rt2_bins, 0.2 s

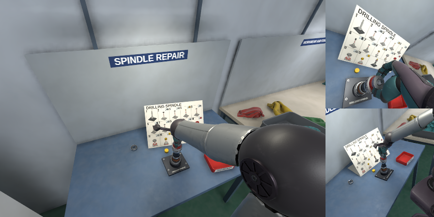R 499 122 206, -2 -1 -100, 99 -14 -1, 33, tips 16 22 124, 24 70 125, 6 71 125, -10 42 56, -22 41 51. Base. Camera 29 162 765, 81 7 -58, 8 -100 0

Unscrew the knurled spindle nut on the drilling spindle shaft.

0 128 128 128 129 127 166 206 127 128 128 128 128 128 128 128 128 128 129 127 128 128 128 128 128 128
